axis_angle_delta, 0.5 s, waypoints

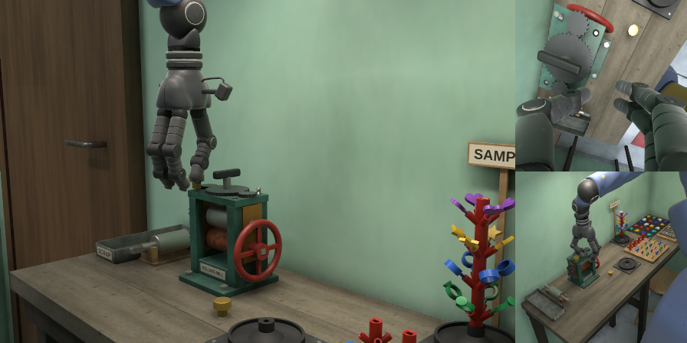R 629 16 1021, 0 2 -100, -88 -48 -1, 34, tips 0 -26 175, 15 31 178, -15 31 178. Camera 226 -844 1172, 53 83 -15, 84 -54 -1

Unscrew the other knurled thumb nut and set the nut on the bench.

position: 2.3 1.3 -0.1; rotation: -0.80 0.18 -0.57 0.2; gripper: 4.7; thumb: 0.0 -1.3 0.3; index: 0.0 0.0 0.0; middle: 0.0 0.0 0.0
